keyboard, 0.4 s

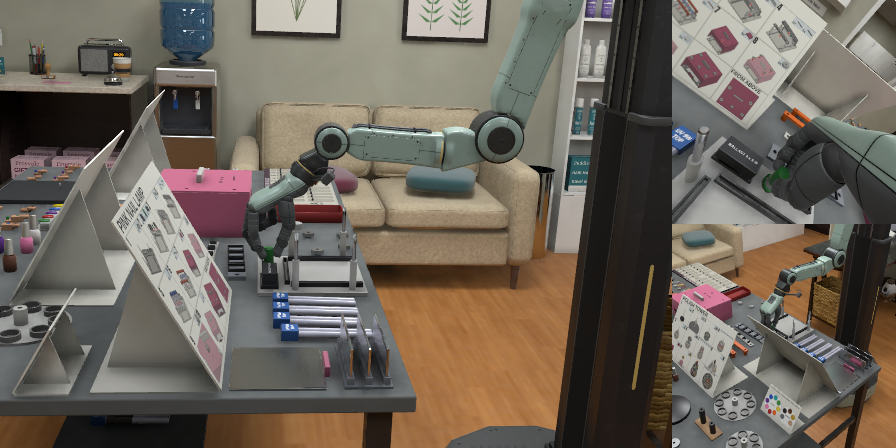R -120 516 1605, 0 100 0, -100 0 -8, 10, tips 19 41 148, 31 71 150, 8 70 150, -14 52 67. Base. Camera 577, 1 27 96, 100 -4 0

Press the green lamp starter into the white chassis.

> d1 f3 x10
